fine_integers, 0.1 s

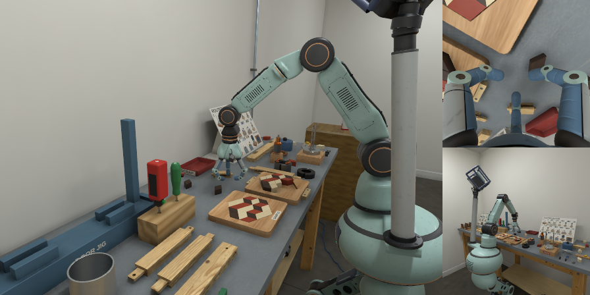R 459 82 56, -1 -2 -100, 100 2 -1, 45, tips 0 -30 133, 26 15 133, -27 15 132. Base. Camera 21 1004 487, 44 -85 -29, -89 -46 2
45871,8160,5575,21939,22460,-309,4468,0,-3034,13270,2626,1496,13262,-2651,1501,13240,0,0,0

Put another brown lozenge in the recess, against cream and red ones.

48232,10198,4775,21929,22511,-139,4521,0,-3106,13266,2630,1508,13254,-2656,1512,13232,-8,9,0
